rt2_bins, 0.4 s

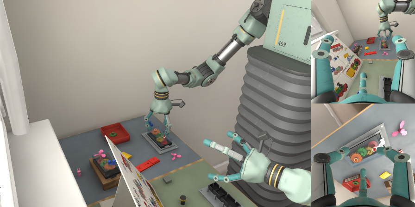R 488 -246 75, 0 0 -100, 78 63 0, 75, tips 0 -46 146, 39 22 146, -40 23 147. L 483 156 232, 44 -90 -7, -87 -44 23, 142, tips 0 82 147, 71 -41 147, -71 -41 147. Base. Camera 895 666 723, -34 -81 -47, -92 38 1

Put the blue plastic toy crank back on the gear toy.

0 123 62 119 127 129 127 119 128 128 128 128 128 128 128 128 128 128 128 128 128 128 128 0 128 128 128 128 128 128 128 128 128 128 128 128
